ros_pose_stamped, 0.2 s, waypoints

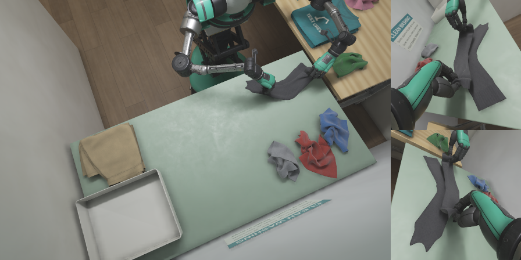R 548 -26 72, 3 5 -100, 54 84 6, 0, tips 14 47 121, 18 60 126, 4 58 125, -13 52 122, -28 54 109. L 582 244 72, 2 -5 -100, -38 92 -6, 0, tips 16 -46 121, 19 -60 126, 4 -55 124, -12 -52 122, -28 -54 109. Base. Camera 944 -578 1206, -27 10 -96, 40 92 -2
right_pose: {position: {x: 0.5478, y: -0.0257, z: 0.0715}, orientation: {x: 0.283, y: 0.959, z: 0.029, w: 0.009}}
right_gripper: {position: 0.0000}
right_thumb: {thumb_x: 0.0135, thumb_y: 0.0466, thumb_z: 0.1213}
right_index: {index_x: 0.0182, index_y: 0.0596, index_z: 0.1258}
right_middle: {middle_x: 0.0037, middle_y: 0.0580, middle_z: 0.1251}
right_ring: {ring_x: -0.0125, ring_y: 0.0517, ring_z: 0.1220}
right_little: {little_x: -0.0280, little_y: 0.0542, little_z: 0.1090}
left_pose: {position: {x: 0.5817, y: 0.2438, z: 0.0723}, orientation: {x: -0.194, y: 0.981, z: -0.028, w: 0.005}}
left_gripper: {position: 0.0000}
left_thumb: {thumb_x: 0.0156, thumb_y: -0.0460, thumb_z: 0.1211}
left_index: {index_x: 0.0191, index_y: -0.0596, index_z: 0.1256}
left_middle: {middle_x: 0.0040, middle_y: -0.0555, middle_z: 0.1243}
left_ring: {ring_x: -0.0121, ring_y: -0.0521, ring_z: 0.1215}
left_little: {little_x: -0.0278, little_y: -0.0539, little_z: 0.1089}
base: {forward: 0.0000, left: 0.0000, turn_left: 0.000}

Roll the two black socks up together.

right_pose: {position: {x: 0.5279, y: -0.0267, z: 0.0641}, orientation: {x: 0.282, y: 0.959, z: 0.028, w: 0.007}}
right_thumb: {thumb_x: 0.0188, thumb_y: 0.0712, thumb_z: 0.1080}
right_index: {index_x: 0.0195, index_y: 0.0390, index_z: 0.1175}
right_middle: {middle_x: 0.0046, middle_y: 0.0486, middle_z: 0.1208}
right_ring: {ring_x: -0.0125, ring_y: 0.0515, ring_z: 0.1220}
right_little: {little_x: -0.0279, little_y: 0.0541, little_z: 0.1090}
left_pose: {position: {x: 0.5619, y: 0.2428, z: 0.0649}, orientation: {x: -0.193, y: 0.981, z: -0.029, w: 0.004}}
left_gripper: {position: 0.0002}
left_thumb: {thumb_x: 0.0195, thumb_y: -0.0695, thumb_z: 0.1079}
left_index: {index_x: 0.0195, index_y: -0.0395, index_z: 0.1174}
left_middle: {middle_x: 0.0044, middle_y: -0.0483, middle_z: 0.1207}
left_ring: {ring_x: -0.0121, ring_y: -0.0520, ring_z: 0.1215}
left_little: {little_x: -0.0277, little_y: -0.0539, little_z: 0.1089}
